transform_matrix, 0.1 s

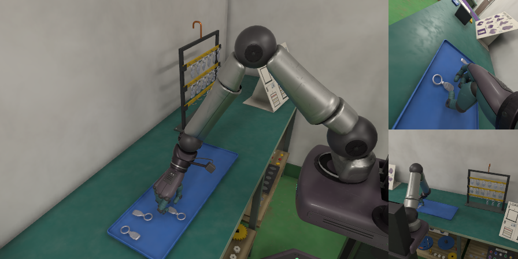R 512 210 797, 7 -1 -100, 17 99 0, 15, tips 17 26 107, 17 68 107, 7 44 74, -10 40 66, -21 39 59. Base. Camera 148 719 1496, 40 -74 -54, -89 -46 -1
matrix: -0.983 0.168 0.067 0.512 0.168 0.986 -0.010 0.210 -0.068 0.001 -0.998 0.797; gripper: 0.015; thumb: 0.017 0.026 0.107; index: 0.017 0.068 0.107; middle: 0.007 0.044 0.074; ring: -0.010 0.040 0.066; little: -0.021 0.039 0.059
base: 0.000 0.000 0.000

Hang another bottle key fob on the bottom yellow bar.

matrix: -0.983 0.168 0.068 0.513 0.168 0.986 -0.010 0.210 -0.069 0.002 -0.998 0.781; gripper: 0.016; thumb: 0.017 0.025 0.107; middle: 0.007 0.043 0.073
